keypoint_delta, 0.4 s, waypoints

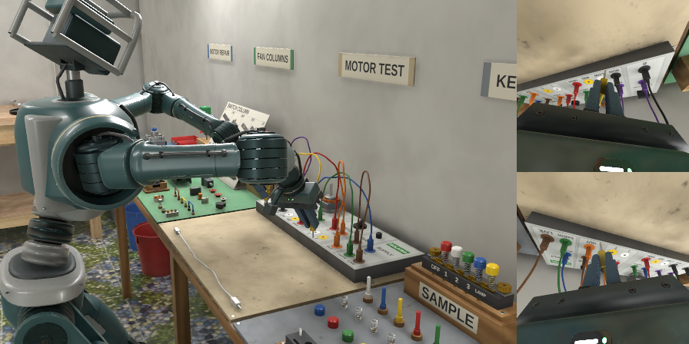R 126 466 1230, 40 85 34, -81 15 57, 11. L 12 466 1477, 52 85 6, 12 -15 98, 11. Base. Camera 572, 0 26 96, 100 1 0

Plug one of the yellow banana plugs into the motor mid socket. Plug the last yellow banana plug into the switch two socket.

R501522527513474538534465530 L528522471537473485546465506 B500500500
